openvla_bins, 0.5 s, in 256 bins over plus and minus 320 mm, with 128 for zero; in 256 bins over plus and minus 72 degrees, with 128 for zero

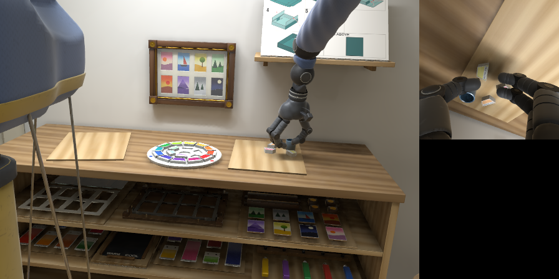R 277 19 1429, -9 88 46, -92 10 -37, 30, tips 0 -27 159, 15 26 161, -15 26 160. Base. Camera 1263, 3 -96 -29

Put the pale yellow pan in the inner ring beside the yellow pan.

134 132 129 128 135 132 51 128 128 128 128 128 128 128 128 128 128 128 128
